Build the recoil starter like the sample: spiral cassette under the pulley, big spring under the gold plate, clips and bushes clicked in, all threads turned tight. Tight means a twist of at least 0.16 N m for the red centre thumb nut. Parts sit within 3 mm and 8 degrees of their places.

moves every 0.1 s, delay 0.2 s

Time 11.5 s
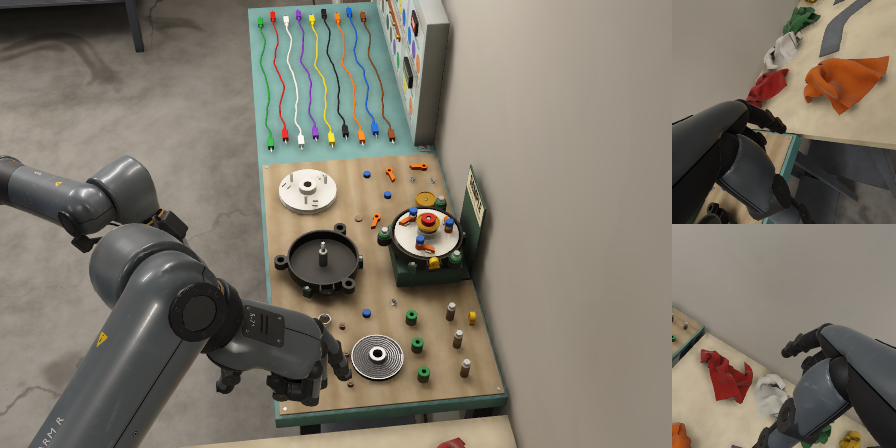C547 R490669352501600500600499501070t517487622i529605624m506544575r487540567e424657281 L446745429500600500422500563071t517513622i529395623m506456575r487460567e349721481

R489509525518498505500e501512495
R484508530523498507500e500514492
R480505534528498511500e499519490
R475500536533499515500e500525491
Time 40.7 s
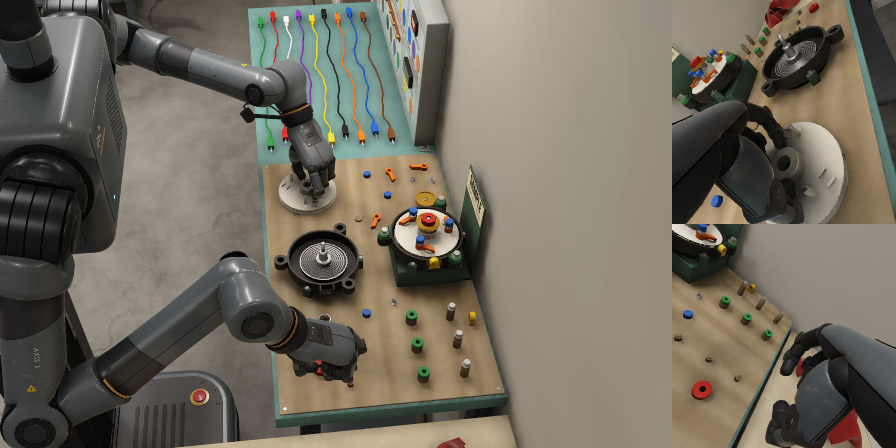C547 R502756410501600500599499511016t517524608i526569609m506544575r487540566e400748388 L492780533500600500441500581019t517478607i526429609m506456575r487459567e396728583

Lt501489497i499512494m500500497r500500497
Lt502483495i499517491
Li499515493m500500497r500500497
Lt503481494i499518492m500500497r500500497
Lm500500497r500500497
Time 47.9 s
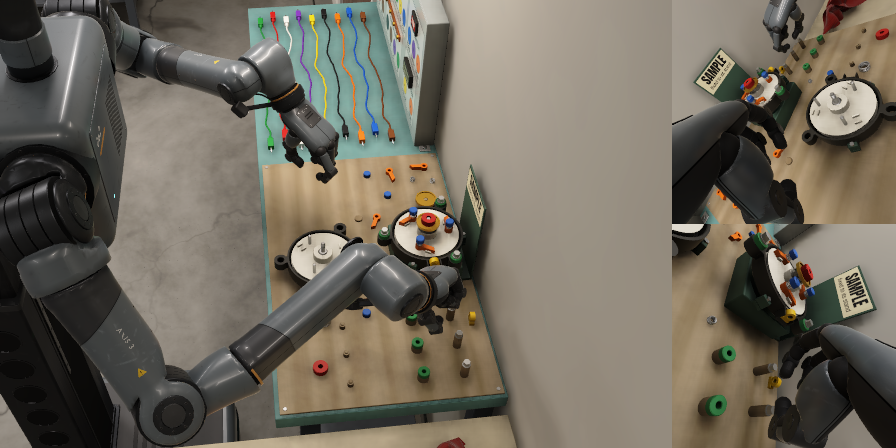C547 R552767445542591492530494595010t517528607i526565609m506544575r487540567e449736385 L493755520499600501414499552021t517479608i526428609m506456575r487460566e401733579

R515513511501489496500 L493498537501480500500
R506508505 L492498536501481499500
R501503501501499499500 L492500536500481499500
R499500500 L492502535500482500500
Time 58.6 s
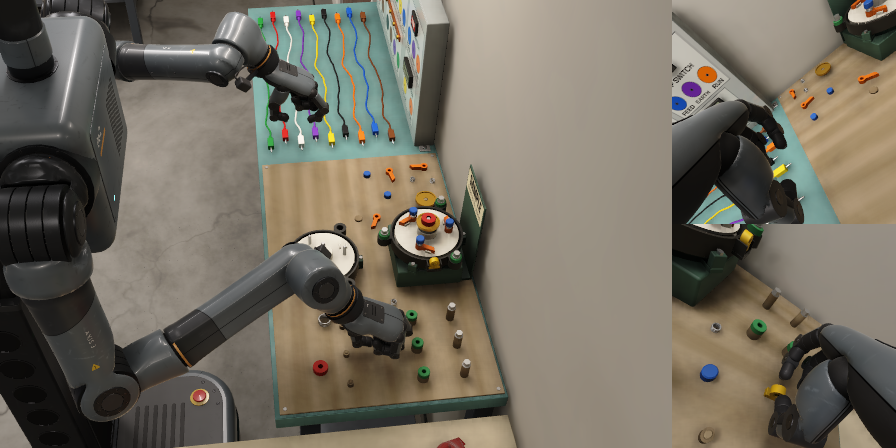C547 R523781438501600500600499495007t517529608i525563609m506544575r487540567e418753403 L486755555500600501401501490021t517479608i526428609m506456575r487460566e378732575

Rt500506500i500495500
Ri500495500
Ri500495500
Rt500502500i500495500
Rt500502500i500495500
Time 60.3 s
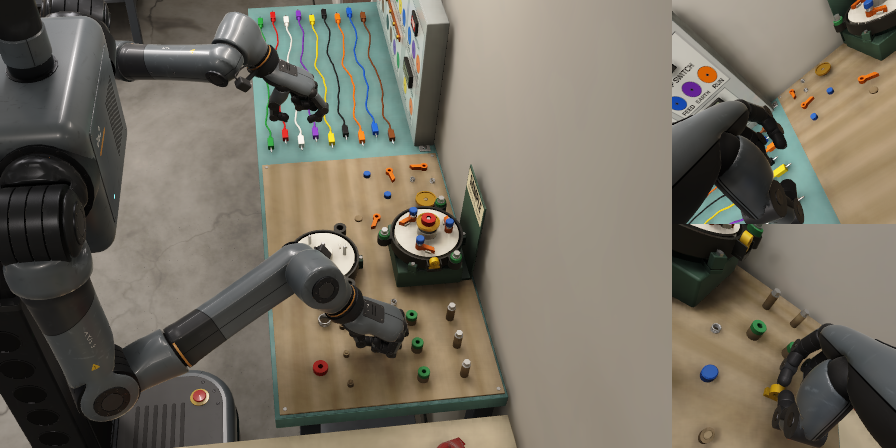C547 R523780438501600500600499495000t517536607i525555609m506544568r487540560e418753403 L486755555501600501401501490021t517479608i526428609m506456575r487460566e378732575

R496484505499491499500m500500497r500501499
R492485511500482498500
R487487516500473498500
R484488520500467497500e499492472
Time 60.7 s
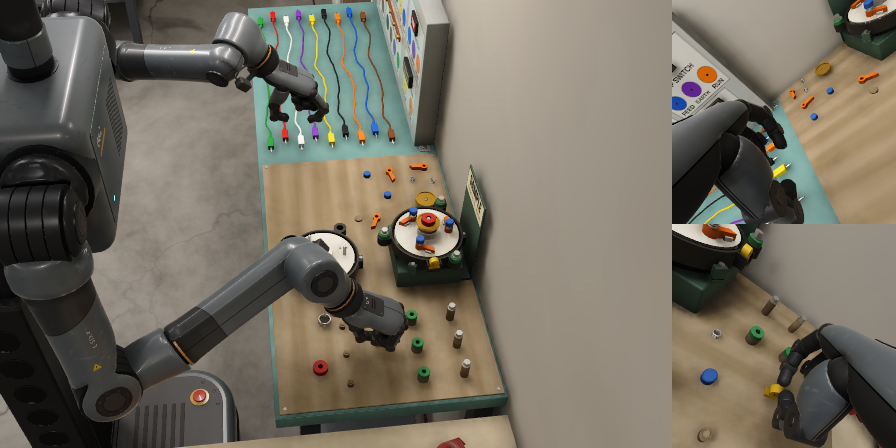C547 R523776439502600499600498500000t517536607i525555609m506544565r487542557e419753402 L486755555500600501401501490021t517479608i526428609m506456575r487460566e378732575

R483490521500464497500
R482492522501463496500
R482493522502462496500
R482493522502462497500
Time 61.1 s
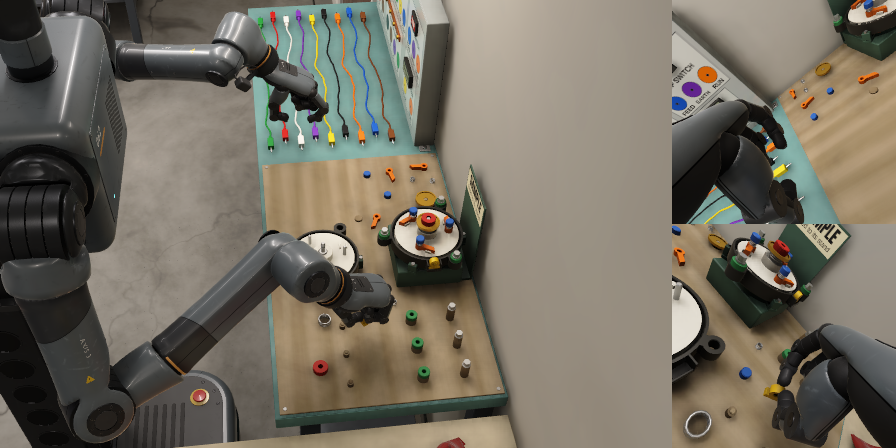C547 R516771447506600500590495544000t517536607i525555609m506544564r487542557e419750392 L486755555501600501401501490021t517479608i526428609m506456575r487460566e378732575

R483494522502463497500
R484496521503463498500
R485498520504465498500e522489490
R486500518504469498500e520492496
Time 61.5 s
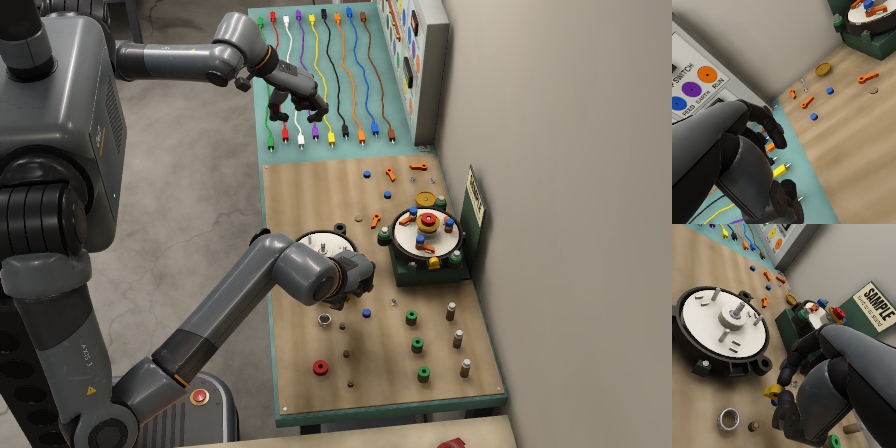C547 R509769456510599505553490585000t517536607i525555609m506544564r487542557e424744381 L486755555501600501401501490021t517479608i526428609m506456575r487460566e378732575

R490504513502477499500e515495500
R494506508501486500500e510497501
R498505504501494500500
hold
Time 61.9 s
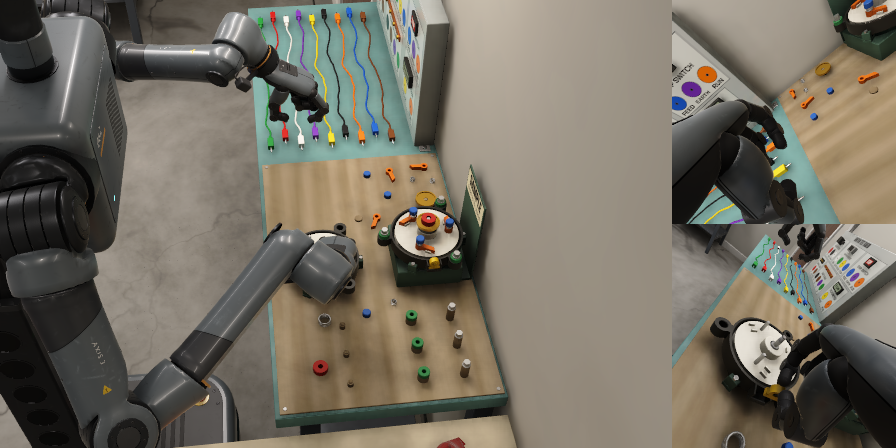C547 R503769464509599513511486599000t517536607i525555609m506544564r487542557e432740378 L486755555500600501401501490021t517479608i526428609m506456575r487460566e378732575

hold
hold
R500500500498500500500
R501500500497501499500
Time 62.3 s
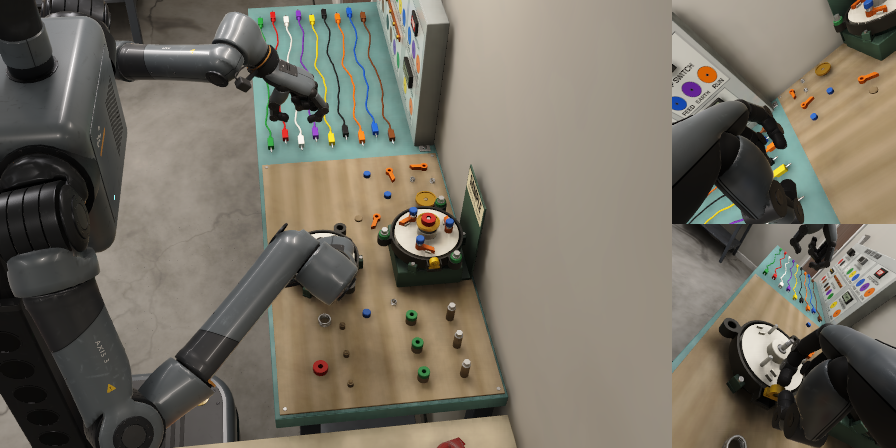C547 R502770465508599514505486599000t517536607i525555609m506544564r487542557e433740378 L486755555500600501401501490021t517479608i526428609m506456575r487460566e378732575

R501501500497501499500
R500502500
R499502500
R498501500
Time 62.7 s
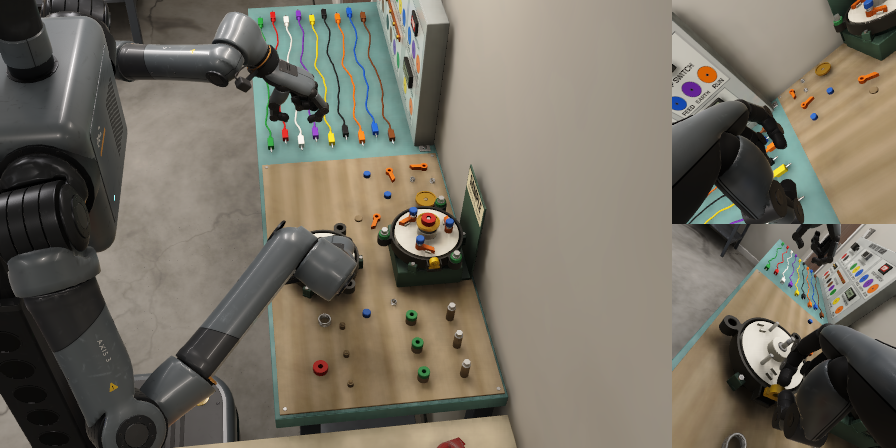C547 R503771465509599510506489599000t517536607i525555609m506544564r487542557e433740378 L486755555500600501401501490021t517479608i526428609m506456575r487460566e378732575

hold
hold
hold
hold
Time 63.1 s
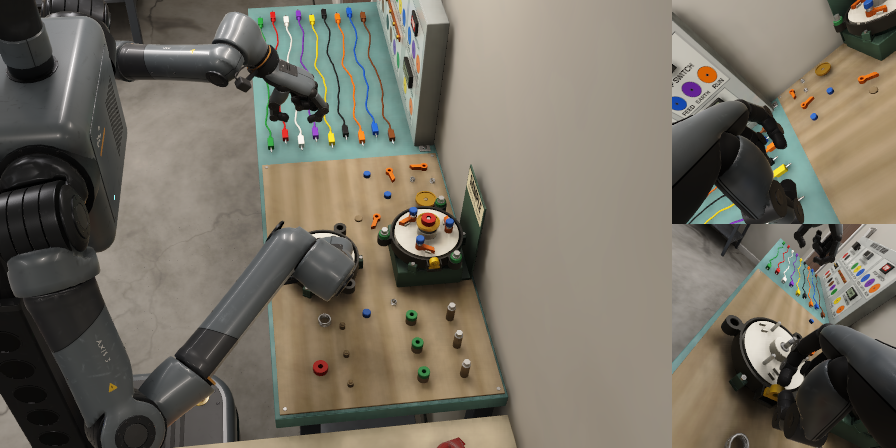C547 R502771465509599510506489599000t517536607i525555609m506544564r487542557e433740378 L486755555500600501401501490021t517479608i526428609m506456575r487460566e378732575

R500501500
hold
R500501500
R500502500
Rt503507497i499493495m500501500r500501499
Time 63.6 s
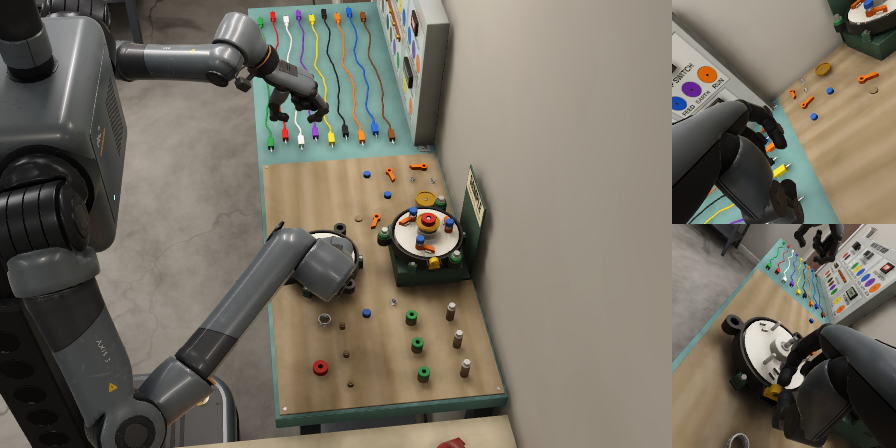C547 R502771465509599510506489599000t517536607i525555609m506544564r487542557e433740378 L486755555500600501401501490021t517479608i526428609m506456575r487460566e378732575

hold
hold
R499501501
R500502501
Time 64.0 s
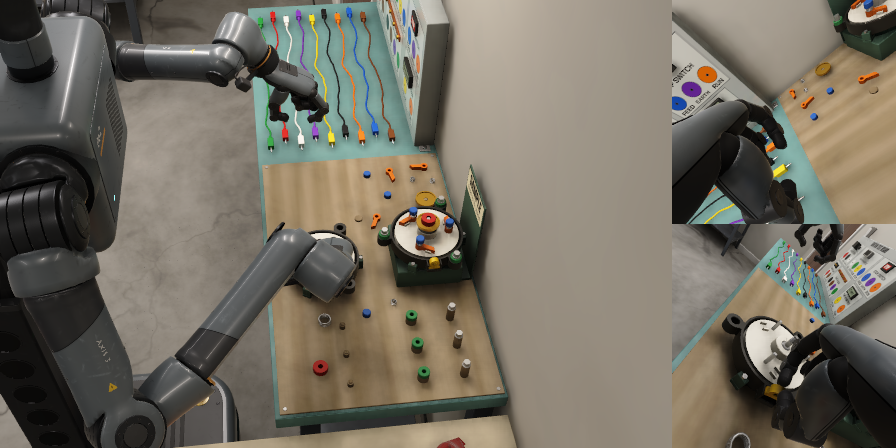C547 R502772465509599510506489599000t517535608i525554608m506545563r486543556e433740378 L486755555500600501401501490021t517479608i526428609m506456575r487460566e378732575

R500504502
R501504502
R501504501
R501504501
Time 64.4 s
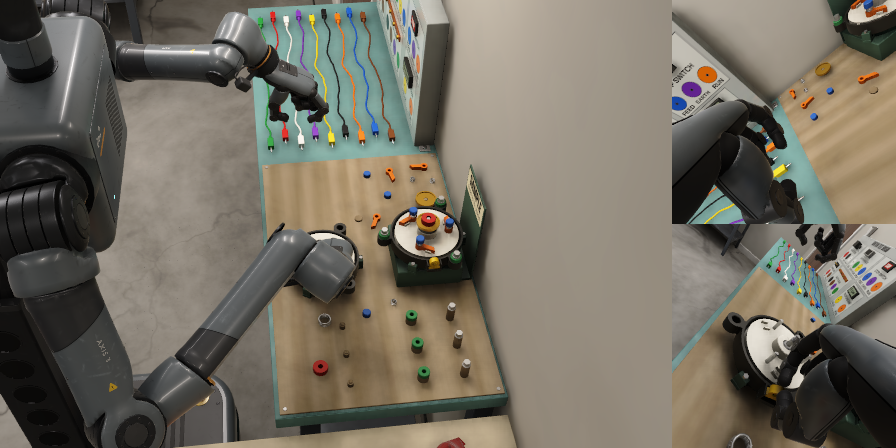C547 R502773465509599510506489599000t518535608i525554608m506545563r486543556e433740379 L486755555500600501401501490021t517479608i526428609m506456575r487460566e378732575

R500503500
R500502500
R500502500
hold
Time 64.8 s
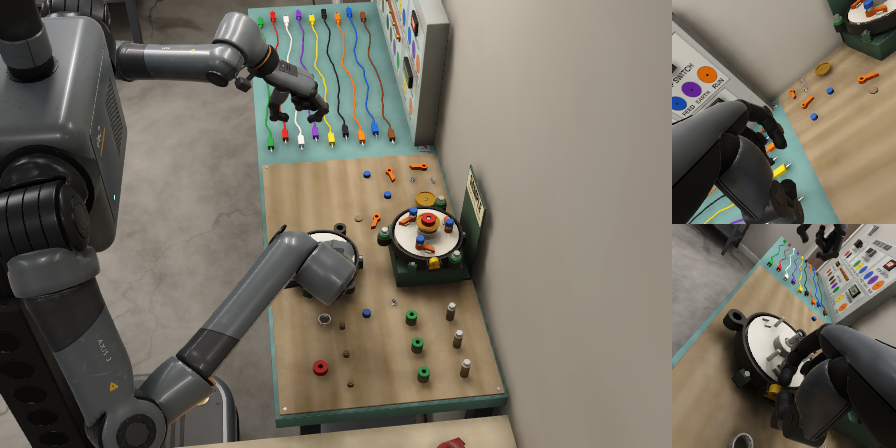C547 R503774465509599510506489599000t518535608i525554608m506545563r486543556e433741379 L486755555500600501401501490021t517479608i526428609m506456575r487460566e378732575

hold
R500501500
R500499500t501506498i499495498
Rt501502499i500498499
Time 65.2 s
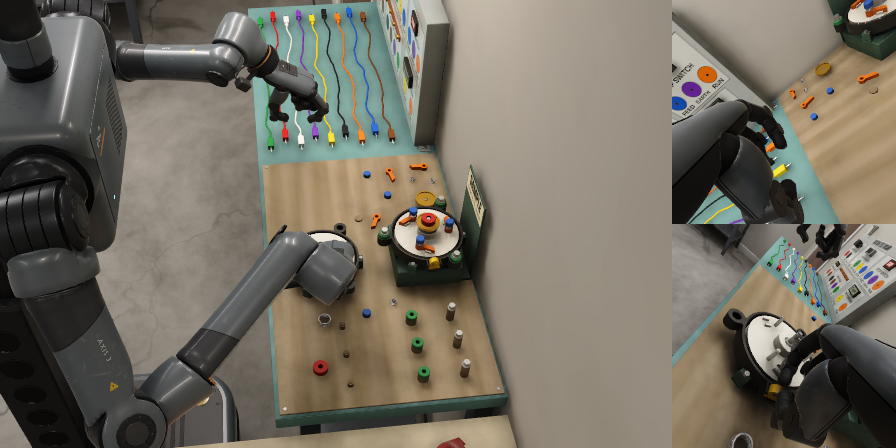C547 R503775465509599510506489599000t518535608i525554608m506545563r486543556e433741379 L486755555500600501401501490021t517479608i526428609m506456575r487460566e378732575

Rt500499500i500501500
Rt500498500i500502500
Rt500497500i500503500
Rt500497500i501505500m500499504r500499503
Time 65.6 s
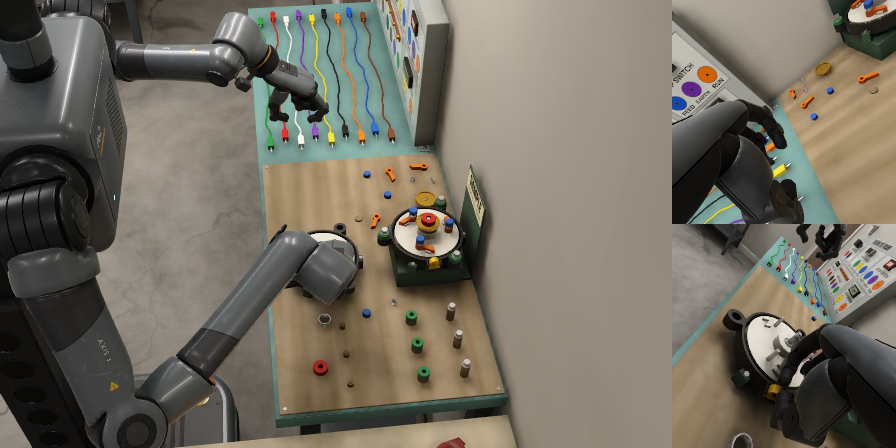C547 R503774465509599510506489599000t518535608i525554608m506545563r486543556e433741379 L486755555500600501401501490021t517479608i526428609m506456575r487460566e378732575

Rm500499507r500499505
Ri500503501m500498507r500499505
R500499500m500500506r500499505 L501501500t500497500i500503500
R500493500m500500505r500499505 L509503498500498500500t500495500i499508500
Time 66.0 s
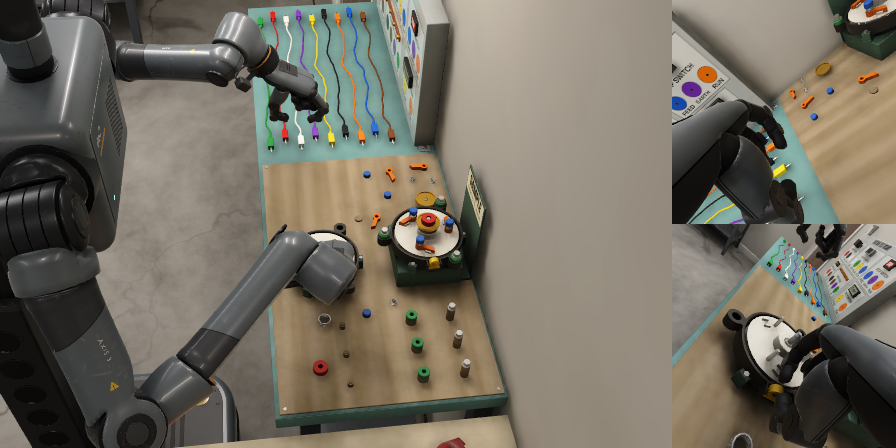C547 R503774465509599510506489599003t518532608i525559608m506544569r487542560e433741379 L486755555500600501401501490021t517479608i526428609m506456575r487460566e378732575

R500487498500501500500t500501500i500501500r500499504 L520505496500495500500i500505500
R500483488499508501500r500499503 L533509493500492500500i500505500
R500482476499517502500 L543513491500490500500i500504500
R499482463498527502500e468500487 L548515489500490500500t500498500
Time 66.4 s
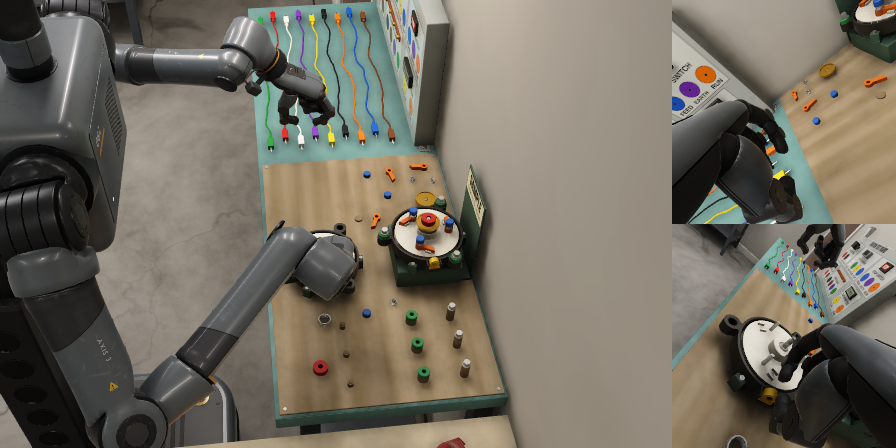C547 R503770465509599510508489599004t518532608i525560609m506544574r487541565e433740379 L492757554500600501401501485014t517475608i526434609m506456575r487460566e382734575

R499482454498534502500e459502489 L549515488500489500500t500497500
R499483448498538503500e458502492 L550516489500489499500t500496500
R499484447498540504500e461502496 L550518489500489499500t500500499i500501499
R499486447499540504500e465502501 L547521490500489499500t501494497i500507497m500500498r500500499
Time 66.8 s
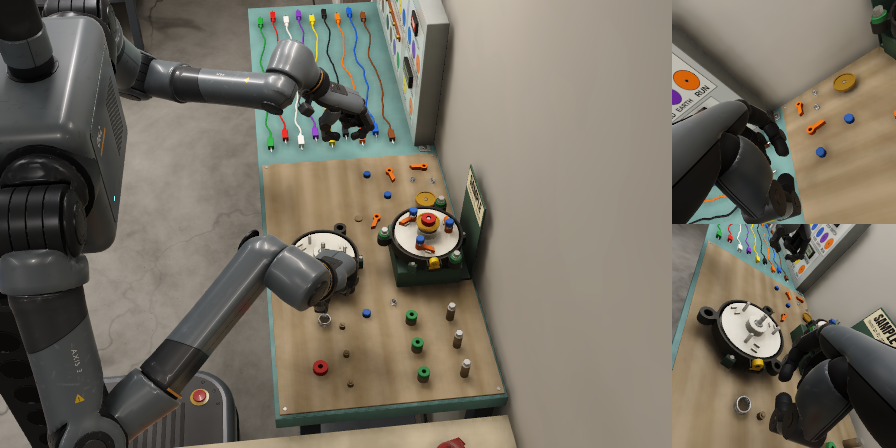C547 R502763448509600504548492587003t518532608i525561609m506544575r487540566e421740374 L513763550500600501405500469009t517472608i525438609m506456575r487460566e404740571

R500487447499539504500e470503505 L542521492500490499500t500499500i500501500m500501500r500500501
R500489447499538504500e476504508 L529520494500493499500t501494498i500505498m500500499r500500499
R499492451499536503500e483505509 L515518496t499501501i500496502m500500501r500500501
R499498463500528502500 L505512499500499499500
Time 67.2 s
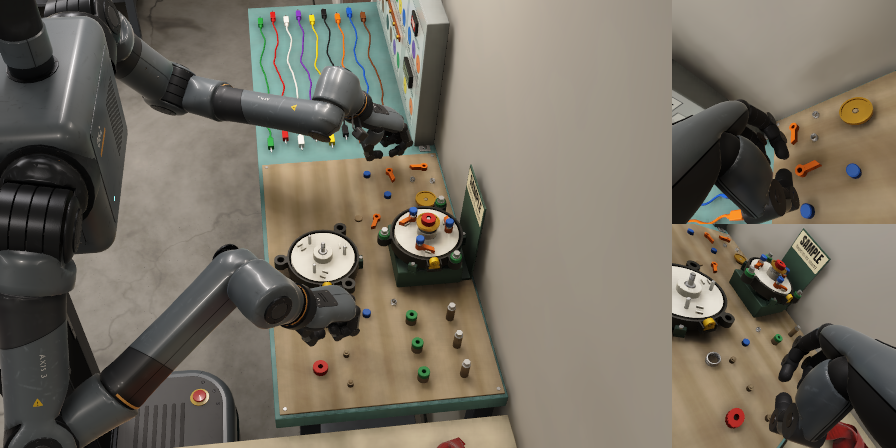C547 R502756425504600500589496546003t518532608i525561609m506544575r487540566e406741373 L532772546500600501411500455003t518469607i525441607m506456574r487460566e423742562

R499502476500518502500
R500503487499509501500 Lt500501501
L500500501
R500501500500501500500
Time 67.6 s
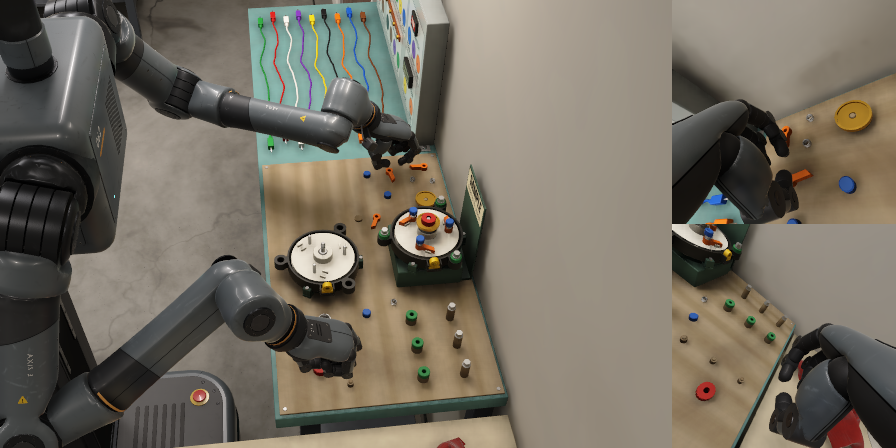C547 R501755411501600500599499512003t518532608i525561609m506544575r487540566e400743377 L534776546501600501412501453006t517469607i525438609m506456575r487460567e426742559

hold
hold
L499510499
L499520499
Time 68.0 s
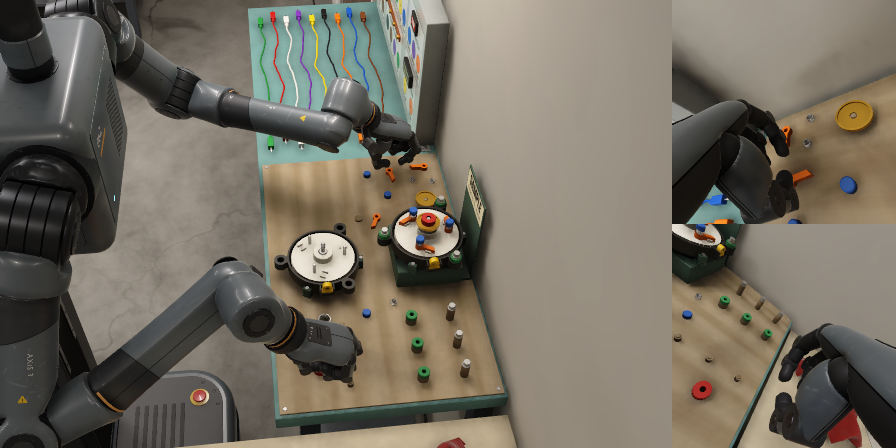C547 R502756410501600500599499510003t518532608i525561609m506544575r487540566e399743377 L534776546501600501412501453006t517470608i525438609m506456575r487460567e426742559

L499521499
L499514500
L499507500
hold
